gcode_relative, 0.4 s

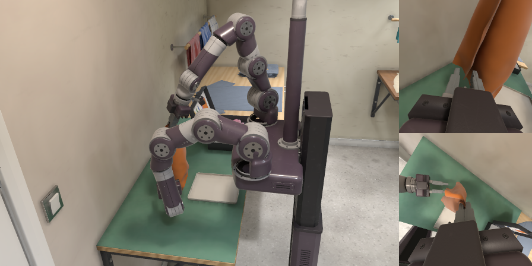R 415 -20 398, 44 -9 -90, 63 -68 37, 3. L 447 34 167, 46 -88 -7, -89 -46 2, 28. Base. Camera -45 1204 1040, 24 -85 -47, -97 -24 -6

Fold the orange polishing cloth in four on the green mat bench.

T1 G91 G1 X0.0 Y0.0 Z0.0 A0.0 B0.0 C0.0 S5.9
T2 G91 G1 X0.1 Y-0.5 Z-0.8 A0.0 B0.0 C0.0 S19.0
